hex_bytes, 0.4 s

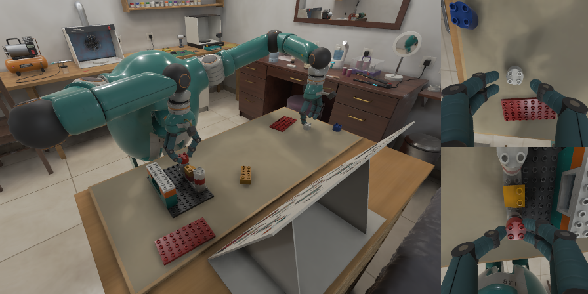R -121 406 563, -3 100 -3, -82 -4 -58, 22, tips 0 -20 145, 12 20 146, -12 19 146. L 353 425 835, 3 100 1, -76 3 -65, 47, tips 0 33 145, 12 -31 146, -12 -31 146. Base. Camera 1334, -1 56 83, 100 2 0

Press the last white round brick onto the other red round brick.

8057F88417D77DD7C4F158008008008008008008008008008008048AA800800800B238007CB80080083480180084A801800800800
